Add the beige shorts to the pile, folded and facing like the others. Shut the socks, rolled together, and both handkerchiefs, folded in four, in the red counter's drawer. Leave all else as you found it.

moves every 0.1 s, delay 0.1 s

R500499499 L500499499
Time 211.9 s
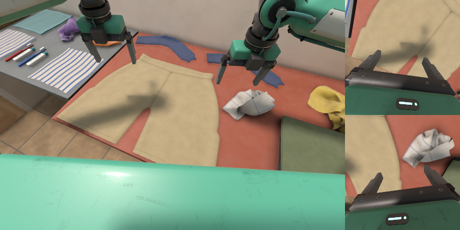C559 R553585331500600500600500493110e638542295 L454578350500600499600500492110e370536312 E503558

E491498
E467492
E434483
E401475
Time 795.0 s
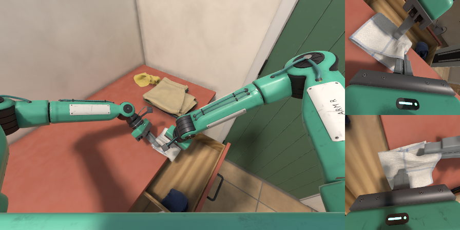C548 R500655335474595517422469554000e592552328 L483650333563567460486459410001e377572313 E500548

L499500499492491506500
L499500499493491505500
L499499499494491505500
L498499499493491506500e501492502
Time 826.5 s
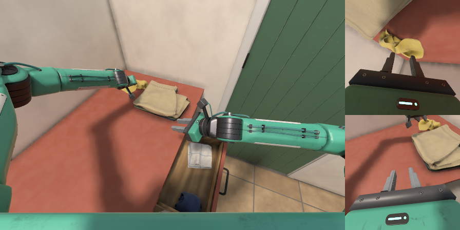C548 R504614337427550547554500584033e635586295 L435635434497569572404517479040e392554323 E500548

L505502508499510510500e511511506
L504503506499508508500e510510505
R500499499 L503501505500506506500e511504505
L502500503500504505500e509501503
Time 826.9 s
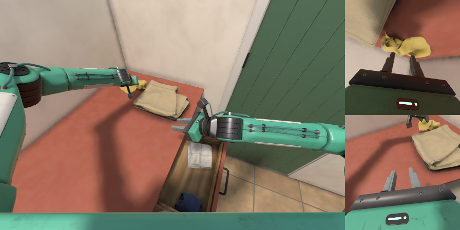C548 R503614337427550547554500584033e635586295 L437636438497570572400503493040e396556325 E500548

hold
hold
hold
hold
L500501503
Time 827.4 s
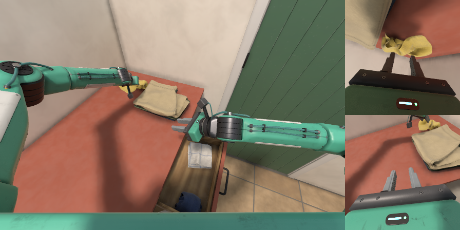C548 R504614337427550547554500584033e635586295 L438636438497569572400500496040e398556326 E500548

L500503507
L501505510
L500506513500501500496
L500510517
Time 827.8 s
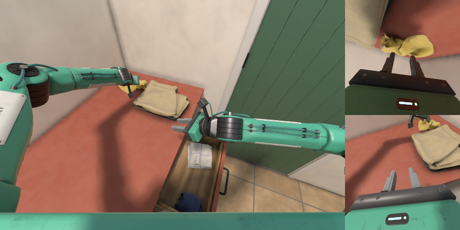C548 R504614337427550547554500584033e635586295 L438638442497569572400500496040e401558327 E500548

L500512520500500500496
L501515520
L501515520
L500514516
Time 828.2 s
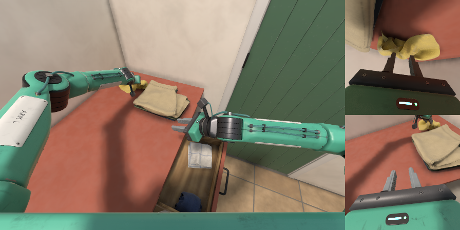C548 R504614337427550547554500584033e635586295 L438643450497570571400500497035e411566330 E500548

L500512512
L500508507
L500506503
L499503500501500500497
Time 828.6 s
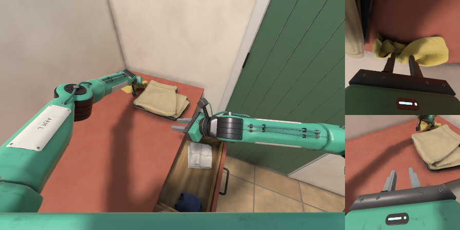C548 R504614337427550547554500584033e635586295 L438649457497570572400500497035e423578331 E500548

L500501498501500500496
hold
L500498497500500500490
L500498496500500500490
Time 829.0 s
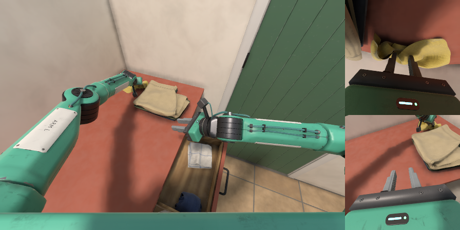C548 R504614337427550547554500584033e635586295 L438650458497569572400500497031e426580331 E500548

L500498496500500500494
hold
hold
hold
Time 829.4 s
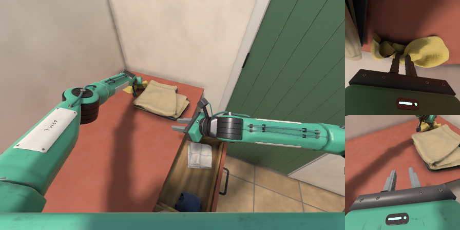C548 R504614337427550547554500584033e635586295 L438650458497569572400500497015e426580331 E500548

L500498496500500500492
L500498496500500500492
L500498497500500500495
hold
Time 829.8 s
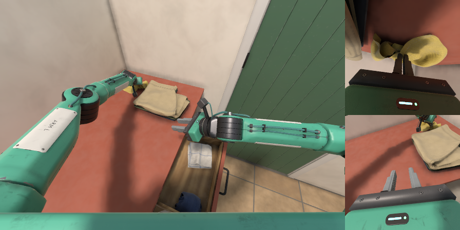C548 R504614337427550547554500584033e635586295 L438650458497570572400500497004e426580331 E500548

hold
hold
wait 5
L499492495500499500500
L499485493
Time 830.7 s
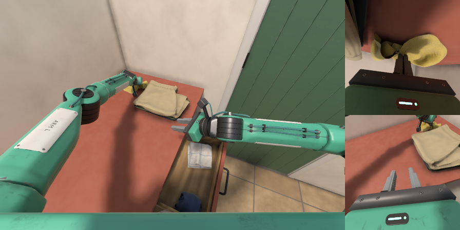C548 R504614337427550547554500584033e635586295 L438650458497570572400500497002e427581331 E500548

L497477491500498500500
L497472488e478470501
L495465486499498499500e476464499
L494460484499496499500
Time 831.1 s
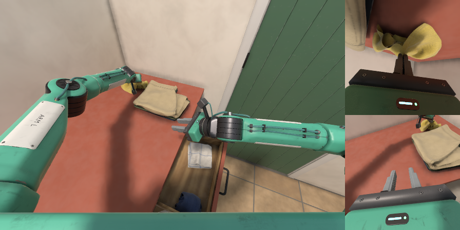C548 R504614337427550547554500584033e635586295 L437642455496569572400500494002e417570331 E500548

L493459483498494500500
L493459482498491500500
L492458481498489499500
L492459481498489499500e491469494
